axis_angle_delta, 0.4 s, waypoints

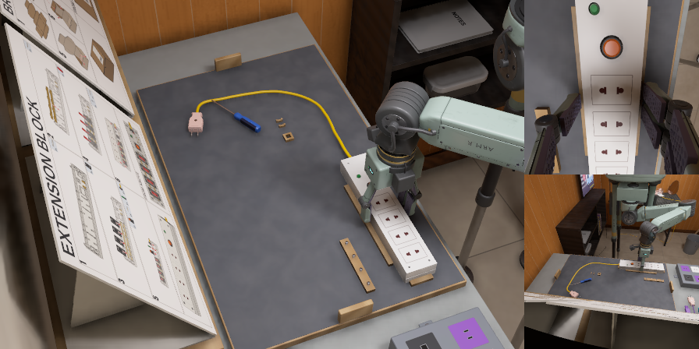R 545 124 54, 0 0 -100, -100 -6 0, 68. Base. Camera 972 861 1124, -17 -63 -76, -96 28 -2

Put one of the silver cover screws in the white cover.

position: 0.7 0.2 2.4; rotation: 0.00 0.00 1.00 7.5; gripper: 6.0
base: 0.0 0.0 0.0
